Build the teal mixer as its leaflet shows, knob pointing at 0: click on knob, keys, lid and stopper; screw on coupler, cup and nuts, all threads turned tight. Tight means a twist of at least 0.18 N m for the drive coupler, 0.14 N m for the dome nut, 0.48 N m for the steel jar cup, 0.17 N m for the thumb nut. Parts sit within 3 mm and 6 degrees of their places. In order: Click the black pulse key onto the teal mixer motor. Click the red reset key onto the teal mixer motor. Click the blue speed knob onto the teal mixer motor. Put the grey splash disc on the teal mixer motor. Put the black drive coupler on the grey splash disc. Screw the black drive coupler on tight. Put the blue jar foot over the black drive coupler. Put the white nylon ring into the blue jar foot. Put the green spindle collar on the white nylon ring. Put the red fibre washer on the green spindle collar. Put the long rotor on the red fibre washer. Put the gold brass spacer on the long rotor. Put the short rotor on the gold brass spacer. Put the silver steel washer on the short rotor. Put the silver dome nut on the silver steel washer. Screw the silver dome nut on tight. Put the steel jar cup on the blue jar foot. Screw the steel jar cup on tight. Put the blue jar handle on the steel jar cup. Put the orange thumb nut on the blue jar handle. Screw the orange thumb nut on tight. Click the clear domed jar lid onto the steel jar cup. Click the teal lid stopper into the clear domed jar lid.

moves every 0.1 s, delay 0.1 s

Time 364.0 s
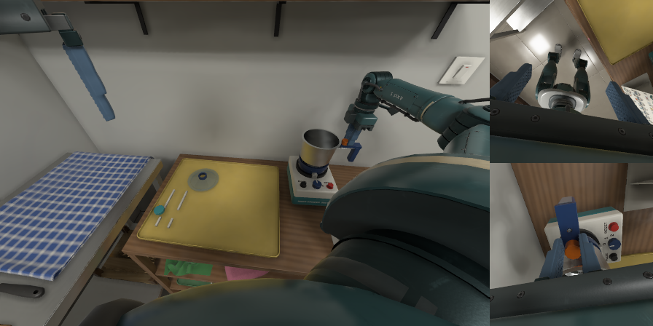C542 R598602391499600499485499401023e603543316 L446526291500600500582500558110e405483229 E465542

R499500498500550500510
R500500500500509500505
R502500502500465500500
R502500503500446500500
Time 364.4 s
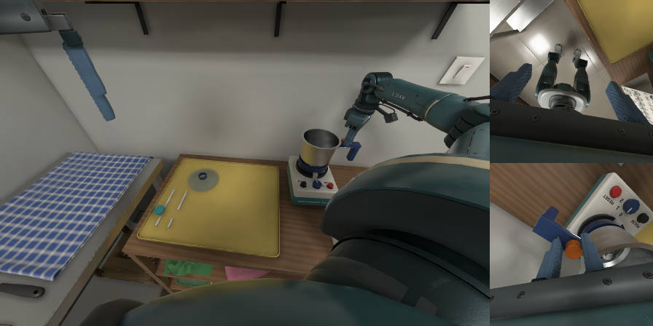C542 R598602390499600499441499419028e603542315 L446526291500600500582500558110e405483229 E465542

R501500503500442500500
R500500502500441500500
R499500502500441500500
R498500502500442499500
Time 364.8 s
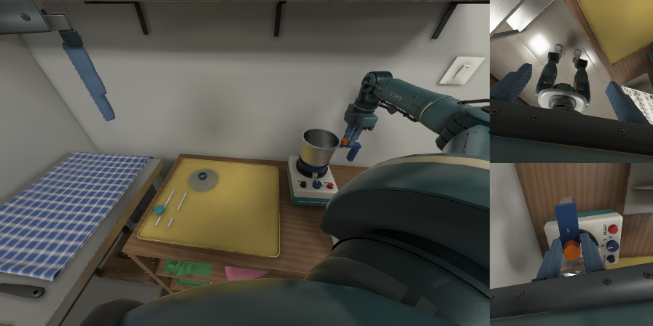C542 R598602391499600499514499401028e602544316 L446526291500600500582500558110e405483228 E465542

R499500502500450499491
R500500500500491500500
R501500498500535500500
R501500498500555500500
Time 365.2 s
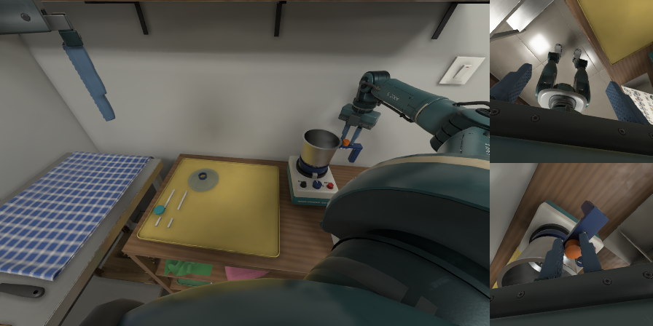C542 R598602392500600499565499424023e601545317 L446526291500600500582500558110e405483228 E465542

R500500498500558501500
R499500497500558501493
R499500497500558500504
R499500498500558500500
